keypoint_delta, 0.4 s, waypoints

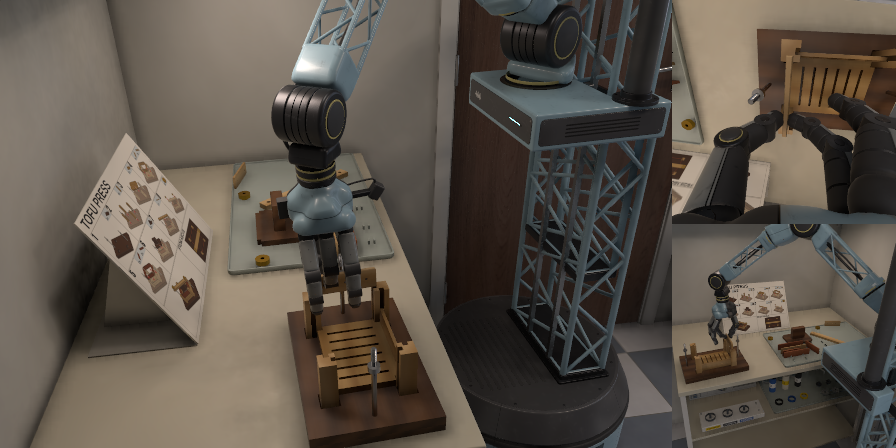R -38 539 828, 4 100 8, 18 7 -98, 2, tips 0 -12 178, 30 67 181, 0 14 177, -30 67 180. Camera 687, -2 48 88, 100 4 0

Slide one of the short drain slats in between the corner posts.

R500506500501501496499500505t500509497i500500500m500488495r500500500
